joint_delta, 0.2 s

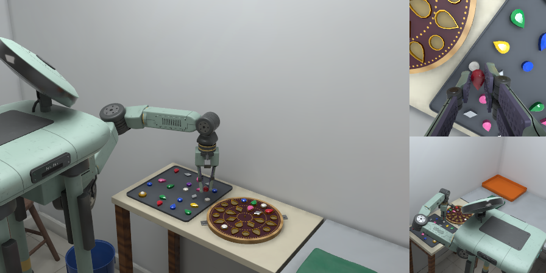R joints -23 108 81 105 70 94 66, 623 -251 70, -1 1 -100, -51 86 1, 19. Torso joints 545. Base. Camera -656 -950 913, 80 44 -41, 49 -87 2

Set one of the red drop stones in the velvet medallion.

R583511532422504491416497
